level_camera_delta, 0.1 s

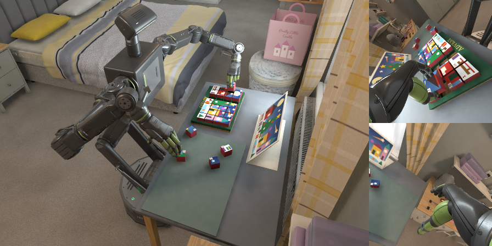R -102 732 674, 0 100 -1, 93 0 -36, 96, tips 15 -12 123, 21 106 124, 4 106 125, -13 107 122, -28 104 102. L 262 1043 1488, 6 99 -11, 37 9 92, 41, tips 15 -18 124, 24 -74 125, 6 -74 125, -10 -43 56, -22 -42 51. Base. Camera 1909, -3 68 73, 100 4 0

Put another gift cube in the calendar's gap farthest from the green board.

R500500500t500500500 L500517498499499500486t501485497i499507499m499507499r500500500l501501501 B500500500
